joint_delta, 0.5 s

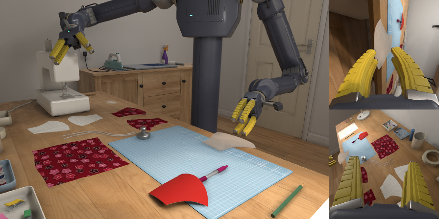R joints 13 78 -29 116 -102 28 1, 557 -400 269, 67 51 -54, 40 -86 -31, 110. L joints -17 27 -19 116 8 -31 -61, 469 217 34, 86 -28 -42, 40 -13 91, 38. Camera 1312 265 311, -90 -35 -26, -36 93 0

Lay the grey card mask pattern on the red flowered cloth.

L509488492446476549489499
